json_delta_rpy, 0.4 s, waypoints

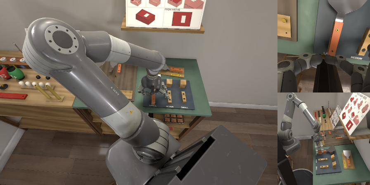R 293 -226 98, 0 0 -100, -60 -80 0, 4, tips 0 -16 158, 30 111 168, 0 12 160, -30 111 167. Base. Head -40 56. Camera -5 111 770, 43 -36 -83, -64 -77 0

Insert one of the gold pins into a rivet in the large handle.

{"arm": {"position": {"x": -25.1, "y": -18.6, "z": -26.9}, "rotation": {"roll": -0.3, "pitch": 0.1, "yaw": -6.4}, "grip": 0.00, "thumb": {"thumb_x": 0.0, "thumb_y": 1.7, "thumb_z": -0.8}, "index": {"index_x": 0.0, "index_y": 0.7, "index_z": -0.2}, "middle": {"middle_x": 0.0, "middle_y": -2.1, "middle_z": -1.1}, "ring": {"ring_x": 0.0, "ring_y": 0.2, "ring_z": -0.1}}}
